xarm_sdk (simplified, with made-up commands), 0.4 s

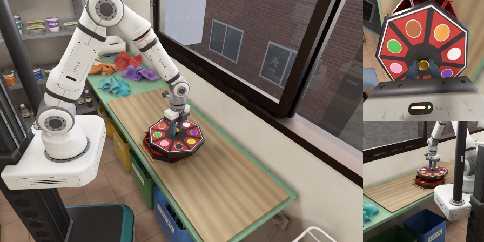R 495 96 942, 0 0 -100, 78 62 0, 29. Base. Camera 397 -691 1601, 12 79 -61, 99 -10 6
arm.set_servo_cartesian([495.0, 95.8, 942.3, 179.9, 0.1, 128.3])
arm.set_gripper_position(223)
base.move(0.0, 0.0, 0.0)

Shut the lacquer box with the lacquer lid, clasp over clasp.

arm.set_servo_cartesian([474.2, 127.5, 931.5, 180.0, 0.1, 150.3])
arm.set_gripper_position(2)
